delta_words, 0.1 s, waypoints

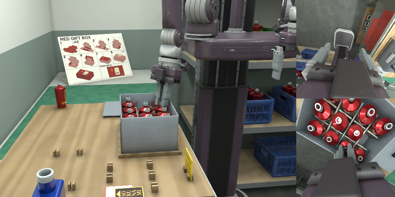R 46 325 896, -16 97 -19, -76 0 65, 15. L 434 206 810, 0 100 0, -99 0 -12, 94. Base. Camera 1277, 0 33 94, 100 0 0

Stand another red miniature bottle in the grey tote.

R up 1 tipaway 0 open 14 L right 0 tipaway 0 B499500500
